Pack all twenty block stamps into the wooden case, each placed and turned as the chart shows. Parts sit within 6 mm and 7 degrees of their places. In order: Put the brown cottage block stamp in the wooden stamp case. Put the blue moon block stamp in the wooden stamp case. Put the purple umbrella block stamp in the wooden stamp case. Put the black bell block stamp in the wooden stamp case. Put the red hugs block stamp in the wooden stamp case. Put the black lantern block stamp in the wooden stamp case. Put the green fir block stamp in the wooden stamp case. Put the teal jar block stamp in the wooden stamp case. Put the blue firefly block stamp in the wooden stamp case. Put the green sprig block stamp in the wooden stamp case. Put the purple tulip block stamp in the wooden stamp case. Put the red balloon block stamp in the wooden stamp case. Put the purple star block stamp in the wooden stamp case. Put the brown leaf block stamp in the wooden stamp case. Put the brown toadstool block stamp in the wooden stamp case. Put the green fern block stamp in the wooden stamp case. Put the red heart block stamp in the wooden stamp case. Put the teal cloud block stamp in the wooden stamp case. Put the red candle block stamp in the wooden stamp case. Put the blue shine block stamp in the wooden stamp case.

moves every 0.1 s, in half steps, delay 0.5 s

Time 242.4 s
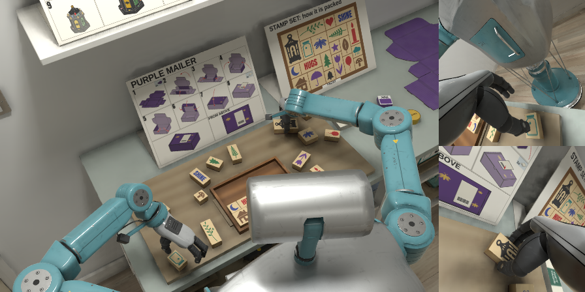C549 R537781518500600500497500600043t515517624i521575625m504575625e594717448 L460769394500600500404500529066t516494625i521413625m504413626e398716346

R425498402500544498500e424490502
R426498400500546500500e416490498
R426500398500548500500e406498493
R426500398500548500500t501512498i500494499e401504486
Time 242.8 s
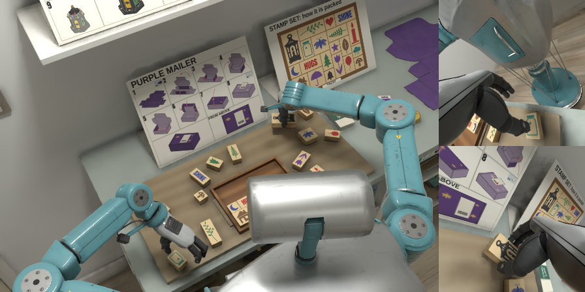C549 R533771513500600500506500600043t515517624i521574625m504575625e593711448 L460769393500600500404500529066t516494625i521413625m504413626e399716346

R426502398498546498500
R426500398498546498500e392508470
R426504398498546500500e391492457
R431506406500544500500e401506454
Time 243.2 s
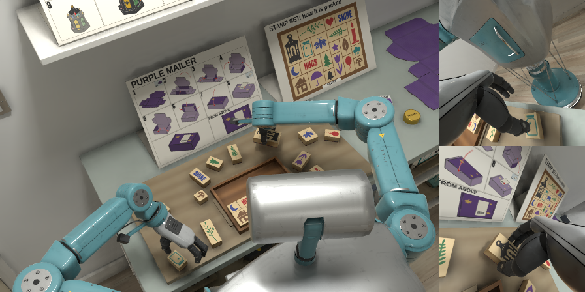C549 R519770493500600500537500593043t515517624i521574625m504575625e579709449 L460769394500600500404500529066t516494625i521413625m504413626e399716346

R438508415500540500500e413530455
R451516432498530500500
R464518453500522500500
R482512475
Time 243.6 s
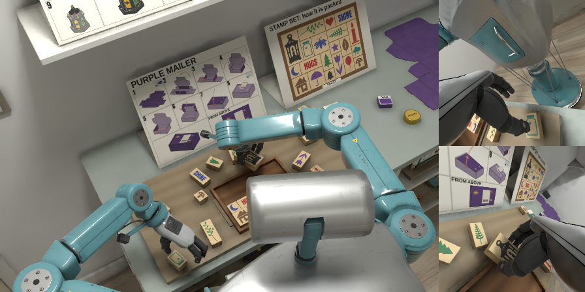C549 R503770472500600500566500575043t515517624i521575625m504575625e557710445 L460769394500600500404500529066t516494625i521413625m504413626e399716346

hold
R500500500
hold
R500502500498500500500
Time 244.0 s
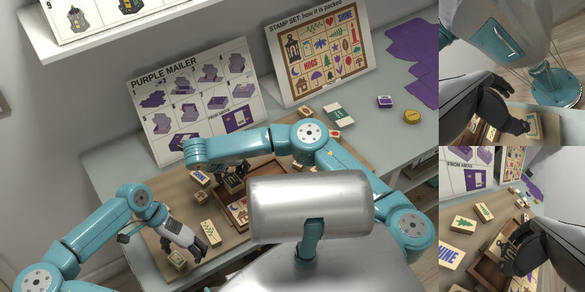C549 R490772454500600500584500554043t515517624i521575625m504575625e539714435 L460769394500600500404500529066t516494625i521413625m504413626e399716346

R502512500496502500500
R502522502496502500500
R502522500
R502514498498500500500
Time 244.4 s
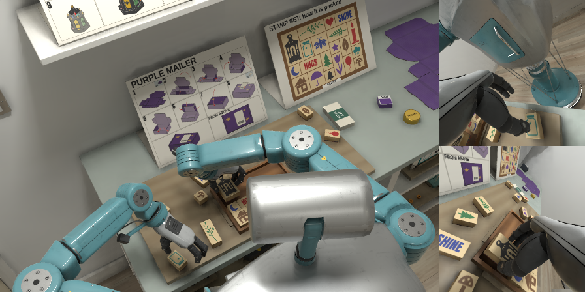C549 R488773451500600500587499549043t515517624i521575625m504575625e536716433 L460769394500600500404500529066t516494625i521413625m504413626e399716346

R502508498
R502506498
R500510500
R500516500
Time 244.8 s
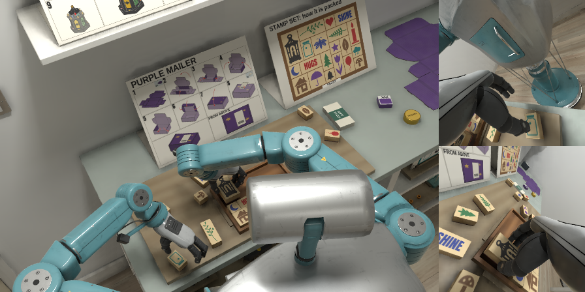C549 R488776451501600498587500549043t515517624i521575625m504575625e536717433 L460769394500600500404500529066t516494625i521413625m504413626e399716346

R498518498
R496514498
R496508498
hold
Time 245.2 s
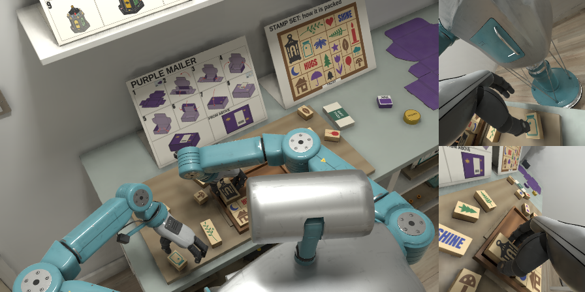C549 R488778450501600497587501549043t515517624i521575625m504575625e536719433 L460769394500600500404500529066t516494625i521413625m504413626e398716346

hold
Rt501508499i499495499m500497499
R500500500t500503500i500498500m500499500
Rt500499500i500501500m500501500
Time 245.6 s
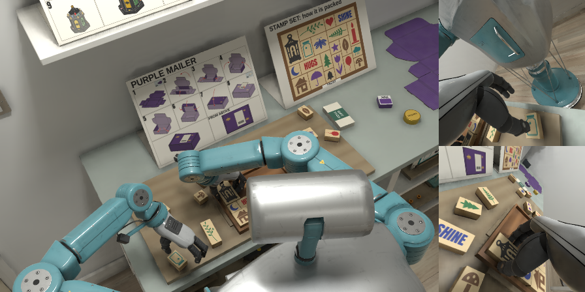C549 R488782450501600497587501549043t515517624i521575625m504575625e535721433 L460769394500600500404500529066t516494625i521413625m504413626e399716346

R500500500500500500500t500499500m500501500
Rt500498500i500502500m500502500
R500496500t500498500i500502500m500503500
R500484500502500500500t500495500i500506500m500505500
R498470502504498502500t500496500
R492458519504488502500
R487454541502476500500i500501500
R479470569500462500500
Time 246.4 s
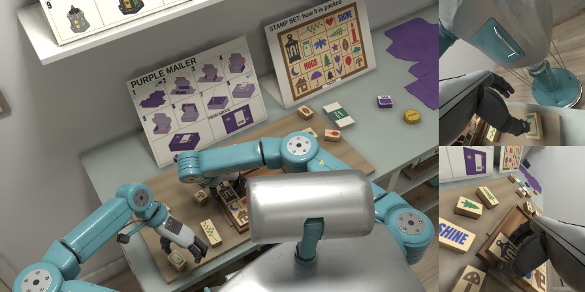C549 R488782450501600497587500549047t515515624i521577626m504577625e535721433 L460769393500600500404500529066t516494625i521413625m504413626e399716346

R471490586500452500500
R470506596500448500500e502516500
R471514592502448500500e502530502
R478520575502458500500e502530500
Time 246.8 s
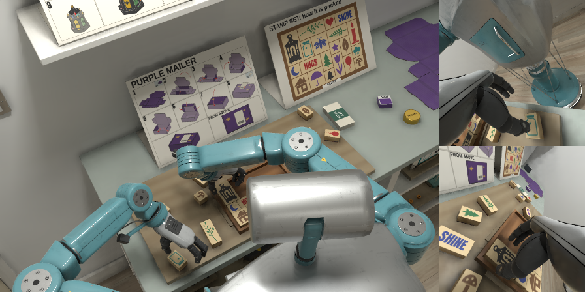C549 R487775453500600500584500554056t515511624i521582626m504582625e536717433 L460769393500600500404500529066t516494625i521413625m504413626e399716346

R484520553502468502500
R490514527502482502500
hold
R498502502
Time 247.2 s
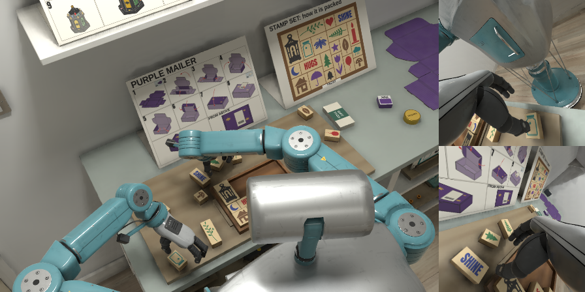C549 R481773471501600499562501579056t515511624i521582626m504582625e536716433 L460769393500600500404500529066t516494625i521413625m504413626e399716346

hold
hold
hold
hold
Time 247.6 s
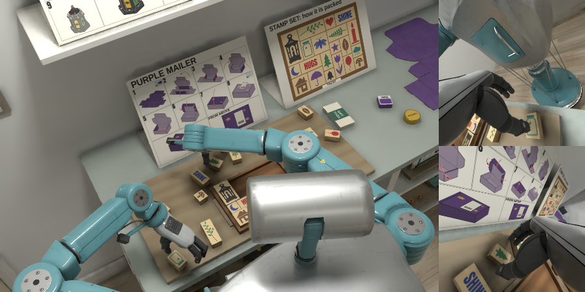C549 R478776480500600499545500589056t515511624i521582626m504582625e536720433 L460769394500600500404500529066t516494625i521413625m504413626e398716346

R500508500t500505500i500495500m500495500 L494506504500512502500
R500514500 L485514507500528502500
R500518500t500505500i500495500m500495500e500518498 L477526512500546500500e513506541
R500518500t500504500i500495500m500495500e500520498 L473532514500556500500e518506550
R500522500t500504500i500495500m500495500 L475526512498550500500
R500524500t500504500i500494500m500495500 L483518509500534502500
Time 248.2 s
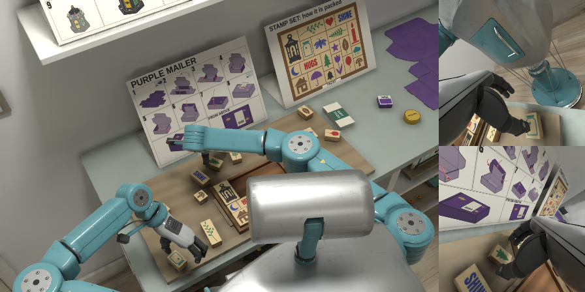C549 R478776480500600500545500589056t515511624i521582626m504582625e535720433 L460769394500600500405500530066t516494625i521413625m504413626e399716346

R500516498t500504500i500494500m500495500 L492508503500518502500
Rt500504500i500494500m500495500
Rt500504500i500494500m500495500 L500500500
Rt500505500i500494500m500495500
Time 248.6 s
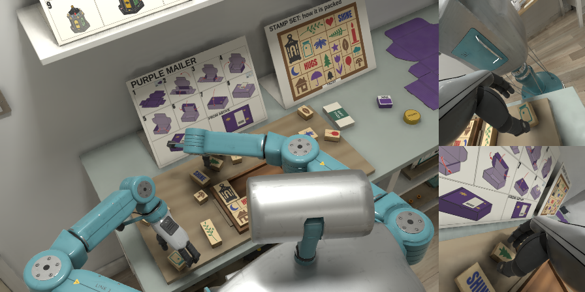C549 R478780480500600500546500589043t515517625i521575626m504575625e535723432 L455774396500600500420500560066t516494625i521413625m504413626e401717353

Rt500505500i500494500m500495500
Rt500501500i500498500m500499500
Rt500505499i500496499m500499499
Rt500510498i500494498m500498499
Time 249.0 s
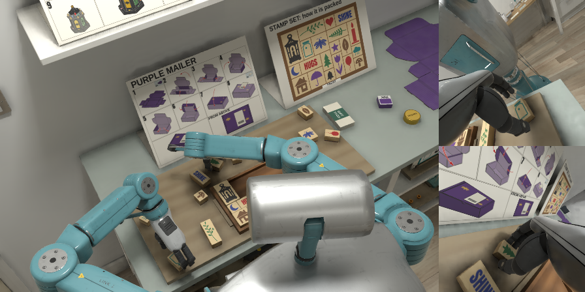C549 R478783480500600500545500589032t515521625i521568626m504569625e535725432 L453776397500600500428500569066t516494625i521413625m504413626e403718357

Rt501512497i500493497
Rm500497499
Rt501512498i499491498m500495499
R500498500
R500480500t501512498
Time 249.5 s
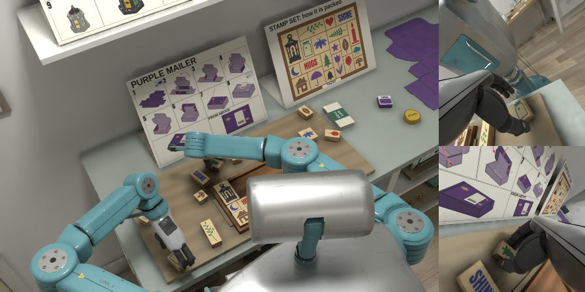C549 R478783480500600500545500589029t515522625i521565626m504566626e535725432 L453776397499600500428500569066t516494625i521413625m504413626e403718357

R500460500
R504448498500492500500
R510446495500482500500
R521460486498464500500
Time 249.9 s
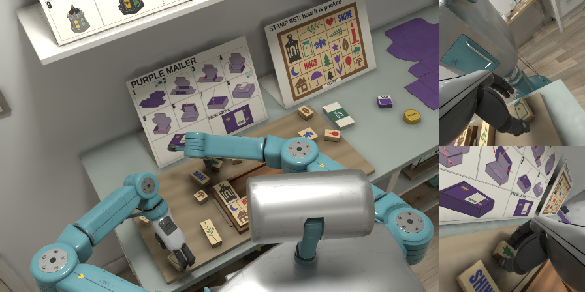C549 R478783480500600500545500589027t515524624i521565625m504566625e535725432 L453776397499600500428500569066t516494625i521413625m504413626e403718357

R530476478498446500500
R540490473500432500500e612486553
R545496469500422500500e619488545
R547500466498418500500e622494534
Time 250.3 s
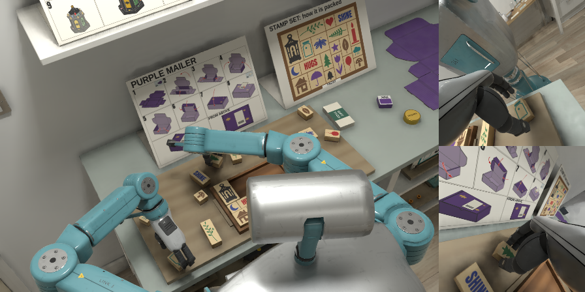C549 R478776480500600500543500590027t515523625i521564626m504565626e537722434 L453776397500600500428500569066t516494625i521413625m504413626e403718357

R547502466498416500500e617498521
R547500468498416500500e614500511
R549502468498416500500e604502504
R547502468498416500500e601502496
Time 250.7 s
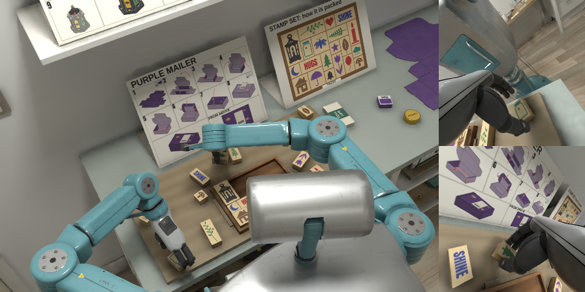C549 R484770476500600501509499600027t515523625i521564626m504565626e555718444 L453776397500600500428500569066t516494625i521413625m504413626e403718357

R547502468498416500500e587502491
R547498468498416500500e575500488
R547502468498416500500
R545502469498416502500
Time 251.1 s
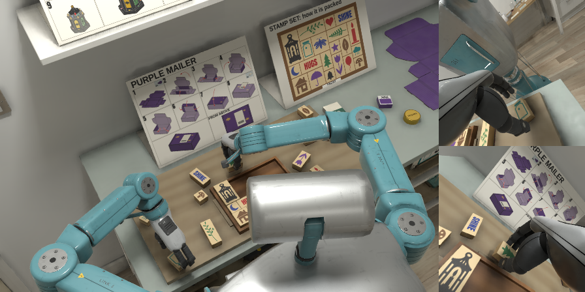C549 R494770468500600501451500587027t515523625i521564626m504565626e580717449 L453776397500600500428500569066t516494625i521413625m504413626e403718357

R545504469498416502500
R545508469498420500500
R540510471500424500500
R532512476498438500500
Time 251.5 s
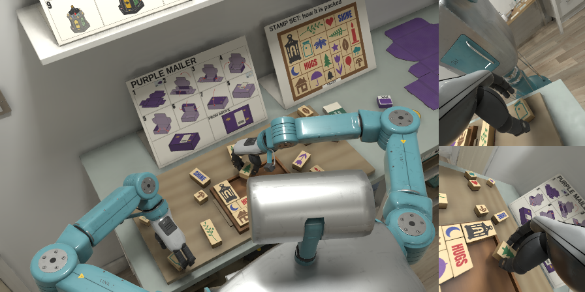C549 R504770461501600500410501543027t515523625i521564626m504565626e598717447 L453776397500600500428500569066t516494625i521413625m504413626e403718357

R525514484498454500500
R515512491498472500500
R504506496
hold
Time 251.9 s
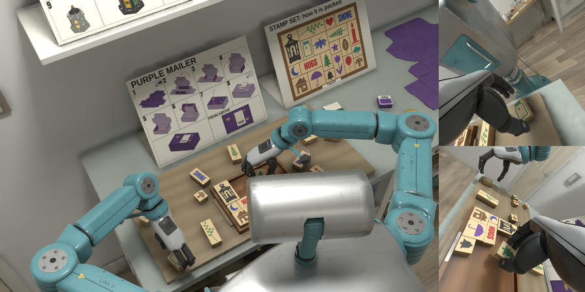C549 R514771454500600500401500485027t515523625i521564626m504565626e607720445 L453776397500600500428500569066t516494625i521413625m504413626e403718357

hold
R498516498e500498500 L498514500t500499500i500502500m500501500
R496530496502502500500 L498528500t500495500i500505500m500505500
R499534492 L498534498i500505500
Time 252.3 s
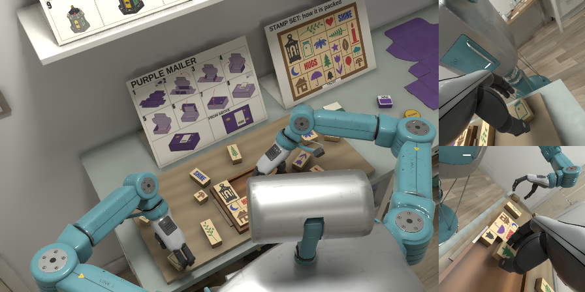C549 R519773450500600500412500452027t515523625i521564626m504565626e607724445 L453776397500600500428500569066t516494625i521413625m504413626e403718357

R505530490 L500530500502500500500i500505500m500505500
R505524492 L500518500t499496500i500505500m500505500
R502516494 Li500505500m500505500
R502508498 Lt500496500i500505500m500505500
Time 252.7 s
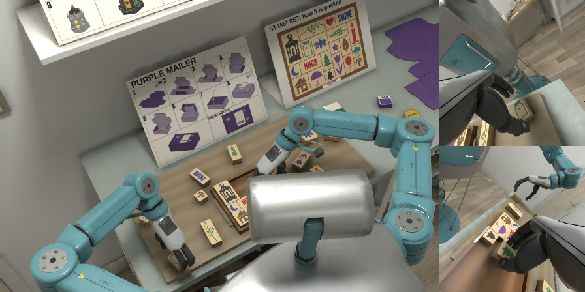C549 R519774450500600500413500451027t515523625i521564626m504565626e607724445 L453777397499600500428500569066t516494625i521413625m504413626e403719357

Lt500496500i500505500m500506500
Lt500496500i500505500m500506500
Lt500496500i500505500m500506500
Lt500499500i500501500m500501500
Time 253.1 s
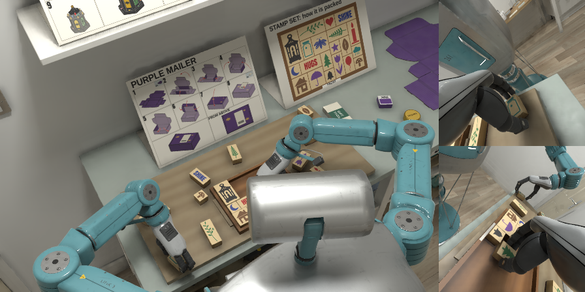C549 R519781449500600500412500452027t515523625i521564626m504565626e607726444 L453783397500600500428500569055t516489625i521419625m504419626e403721358

Rt501508499i500495499m500498499 Lt500494499i500502500m500501499
R500502500500500502500t500502500i500499500m500499500 Lt501490498i500504499m500502498
R500500500t500499500i500501500m500501500 Lt501488498i500506499m500504498
R500500500498500502500t500499500i500501500m500502500 Lt500490499
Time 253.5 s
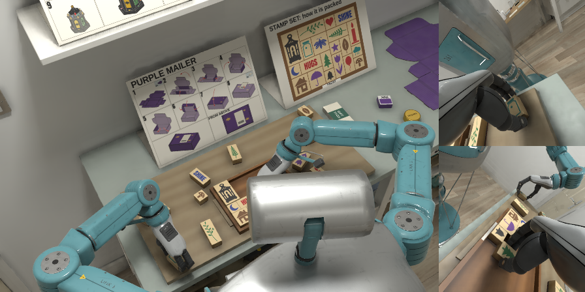C549 R520782448499600500412500452026t515523625i521564626m504565626e608727444 L453783397500600500428499569045t515485625i521425625m504425626e403721357

R502500502493500510500t500498500i500502500m500502500 L500494500t500489499i500507499m500506499
R506496502479498535500t500498500i500503500m500503500 L502476500
R506492504472496548500t500494500i500509500m500508500 L504456502500498500500
R496492506t500490499i500513499m500512499 L508444507500490500500e498472498
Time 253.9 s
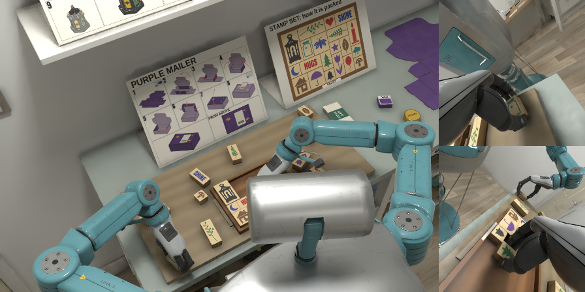C549 R520782448499600500412499452028t515522625i521565626m504565626e608727444 L453783397500600500428499569043t515484624i521426625m504425625e403721357

R480492500498500506500i500513499m500513499 L513448515500478498500
R471494490t500496500m500508500 L524464532500454498500
R475498484t500499500 L534482549498434500500
R479500484i500501500e488494505 L542492557500424500500e502492502
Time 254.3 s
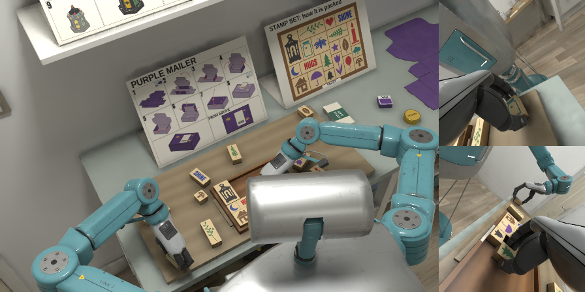C549 R520781448484598491414481452033t515520625i521568626m504568626e611730442 L453780397500600500428499569043t515484624i521427625m504426625e403721357

R483500487 L546498560500420500500e500490500
R489500491 L546500560502416500500e500488500
L545502562502416500500e504486506
R504498502 L545500562502416498500e507478511
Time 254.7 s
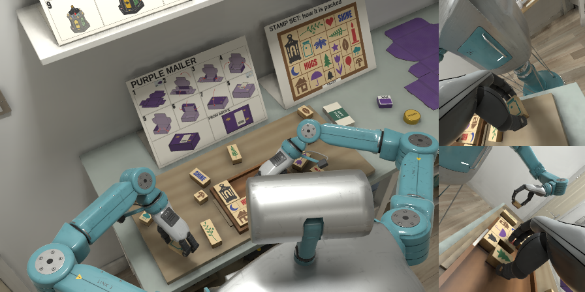C549 R515780447477596487416473452055t515511624i521582625m504581625e611734442 L457770402500600500413500549043t515484624i521427625m504426625e402716357

R510496505500502498500 L546500560502418498500e512470521
R508484505505502488500 L544500556502422500500e520462532
R506474504510504481500 L540500553502426500500e527456538
R509468513510512479500 L538500551502430500500e531474545
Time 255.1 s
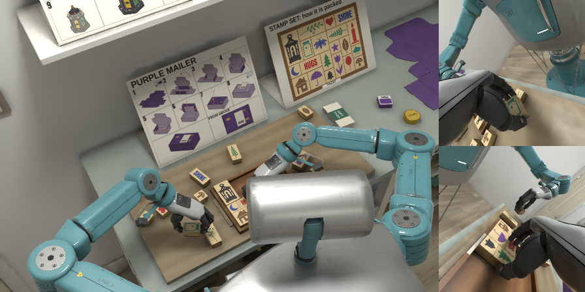C549 R512780445477596487416473452055t515511624i521582625m504582625e609733443 L466770414499600499400499493043t515484624i521427625m504426625e403714357

R518470525510522479500 L540500549502430500500e532500551
R531480546508536479500 L542500553502426500500e543508562
R545490570508554481500 L544500560504422500500e561502573
R557496587505568486500 L545500562504418502500
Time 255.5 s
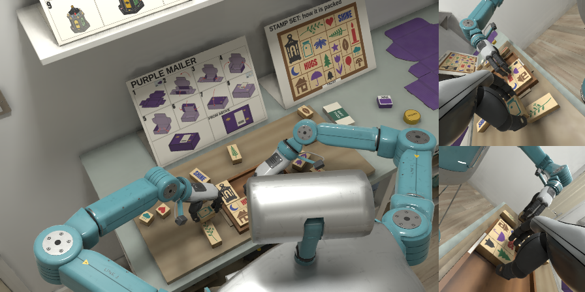C549 R514777446482598490415479453055t515511624i521582625m504582625e609732443 L475770426499600499421499439043t515484624i521427625m504426625e406708362

R563500595502574494500 L545502564502416502500
R566500601500576498500 L545504562502420500500
R566500601500576500500 L542510555504424500500e603510566
R567498599502578500500 L536512547504436502500e596508552
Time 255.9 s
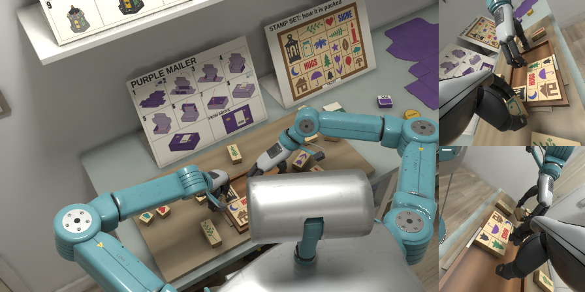C549 R519772453496600498404496471055t515511624i521582625m504582625e610723444 L484770437500600499462499408043t515484624i521427625m504426625e413706373

R567500599502578500500 L527516534502450502500
R565504597502574500500 L516512521500468502500
R561508591502570500500e498494502 L507506511
R552514578500560500500
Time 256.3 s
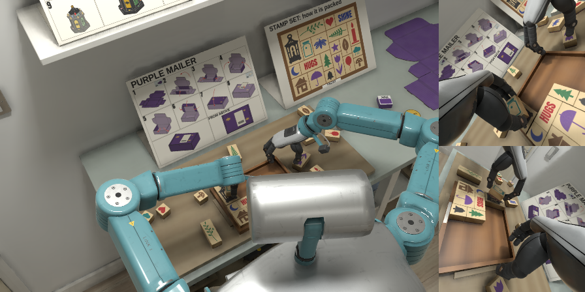C549 R533772474501600499403501524055t515511624i521582625m504582625e620720439 L493770450501600499519499402043t515484624i521427625m504426625e431707390

R538518559500546500500 L500500500502500500500
R523520536500528498500
R511512515502512498500
hold
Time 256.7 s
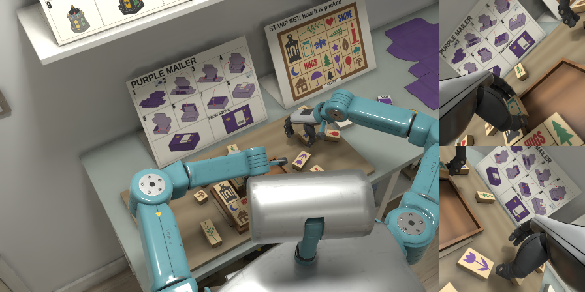C549 R547773494500600500430500571055t515511624i521582625m504582625e624719437 L498773456500600499549499413043t515484624i521427625m504426625e448709398

hold
R498500500500500500500
hold
R500506500 L500510502
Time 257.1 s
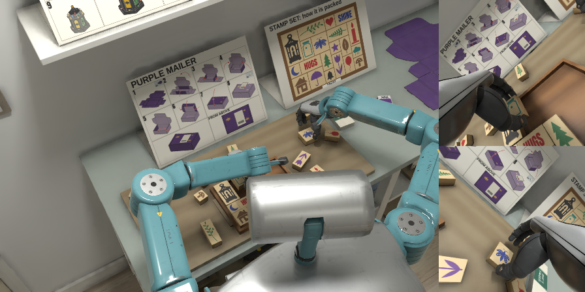C549 R554776505500600499454501589055t515511624i521582625m504582625e622719438 L498773456500600500549500413043t515484624i521427625m504426625e448710398

R500518500 L498524504502500498500m501504500
R500530502 L496534502502500496500
R498532502 L492532499
R500524500 L490526495
R500512500 L492518495
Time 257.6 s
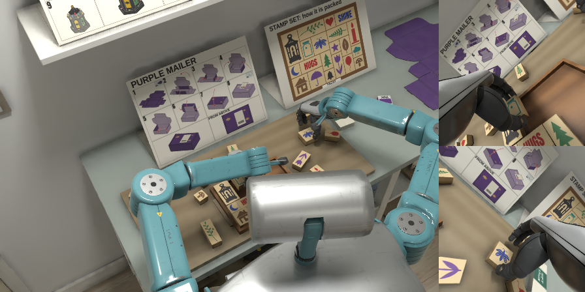C549 R554776505500600500454500589055t515511624i521582625m504582625e622719438 L498773456500600500549500413043t515484624i521427625m504426625e448710398

L496512498
hold
hold
hold
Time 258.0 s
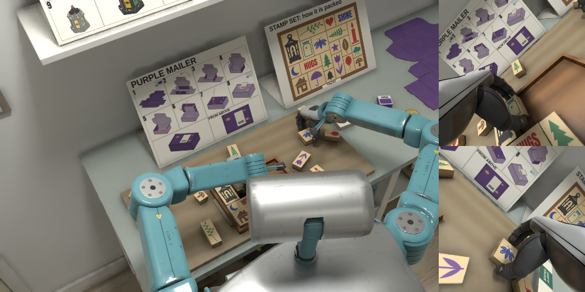C549 R554782506500600500454500589055t515511624i521582625m504582625e621721438 L497780457502600501549500413043t515484624i521427625m505426626e447713398

Rt500505500i500495500m501495500 L500500500498500500500t500494499i500503499m500502499
Lt499500500i500501500m500501500
Rt500505500i500495500m500495500 L500500502498500498500t500501500i500499500m500499500
Rt500504500i500495500m500495500 L498498502494500498500t500502500i500498500m500498500
Rt500504500i500495500m500495500 L496492506475500488500t500502500i500497500m500497500
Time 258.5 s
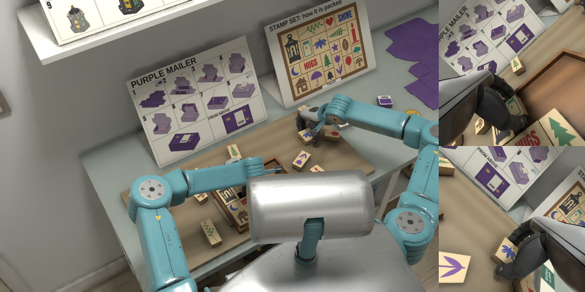C549 R554783506500600500454500589055t515511624i521582625m504582625e621721438 L497782456502600501549500413043t515484624i521427625m505426626e447715398

Rt500499500i500499500m500500499 L495486508457500481500t500502500i500497500m500497500e508496503
Rt500504500i500499500m500499500 L502488498469500486500t500507500i500491500m500490500
R500500498t501509499i500497499m500498499 L513490483494500496500t500511500i500487500m500487499
Rt501512498i500494499m500497499 L514496475t500508500
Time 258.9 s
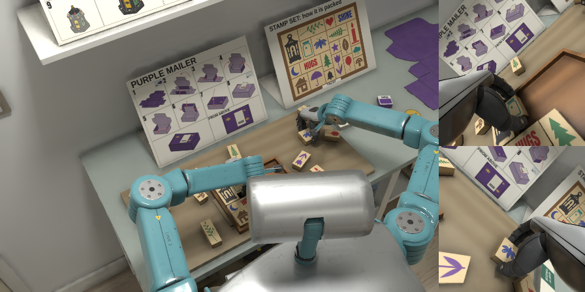C549 R554783506500600500454500589046t515516624i521577625m504577625e621721438 L497782456502600500549498413046t515486624i521426625m505425626e447715398

Rm500496499 L512500475
Rt500511498i500493499m500495499 L512502477
L512500479
L507500487
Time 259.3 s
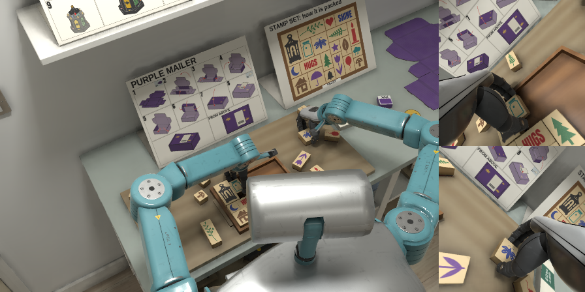C549 R554783506500600500454500589045t515516625i521575625m504576625e621721438 L497779456512597479548476416057t515490625i521419625m505418626e447714398

R500496500 L503500492
R500480500 L498500502
R498460498 L495496508500500502500
R490446493 L495484508508500505500
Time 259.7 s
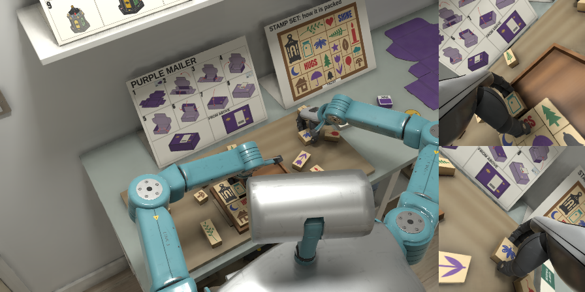C549 R554783505500600500454500589043t515518624i521575625m504575625e621721438 L500779450511598481549478415071t515497624i521410625m505410625e446714398

R481444483 L496472502515500509500
R457458461e492480505 L487468485519502512500
R434478441e485484509 L477470466519502512500
R419492428498498500500e473492516 L462482443517502509500e454470476
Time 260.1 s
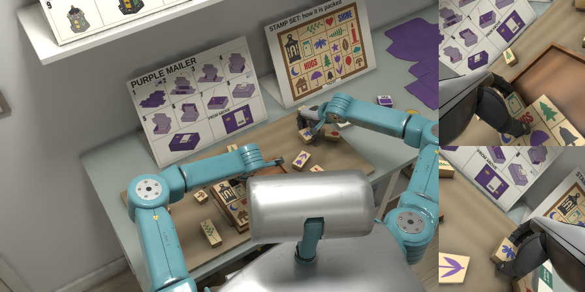C549 R554780505500600500454500589043t515518624i521575625m504575625e621721438 L500779450511598481549478415072t515497624i521410625m505410625e446714398

R416498421e464496519 L454494426513504507500e442476467
R414500419500498500500e456498521 L446502418506504504500e437486463
R414500419500498500500e448498522 L442504415500504502500e431492457
R414502421e438500523 L442510417498504500500e433498453
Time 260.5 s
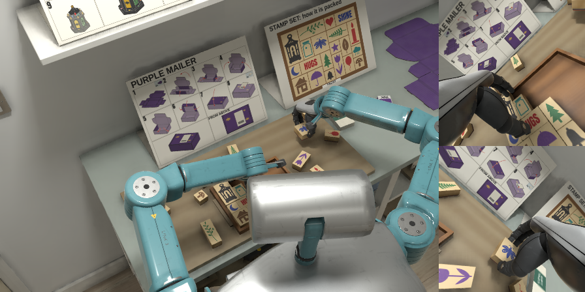C549 R548770500500600500454500589043t515518624i521575625m504575625e621717438 L498774449504600492549491413072t515497624i521410625m505410625e445710397

R416502423498496500500e430500523 L450514424498504500500e441502455
R420506426e428502521 L460518441
R427512432500498500500e429504517 L471518460498502500500
R442514445 L486512479
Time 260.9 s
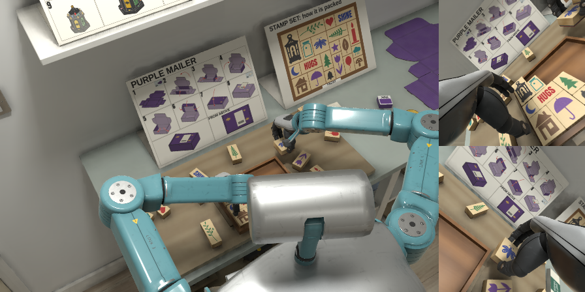C549 R530770483500600500453500588043t515518624i521575625m504575625e614716442 L487772433500600501547500412072t515497624i521410625m505410625e433705391

R461516461 L497504492
R479510480 L500500498
hold
hold
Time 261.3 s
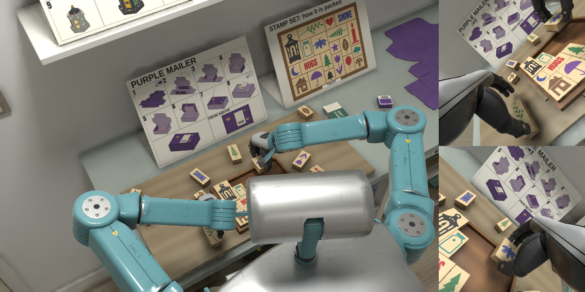C549 R513771467500600500451500587043t515518624i521575625m504575625e600716447 L478775419500600500545500411072t515497624i521410625m505410625e421706382

hold
R500516500502498500500 L500508502t500505500i500494500m499494500
R500530500 L500516502t500509500i500491500m499491500
R496536498 L500516500
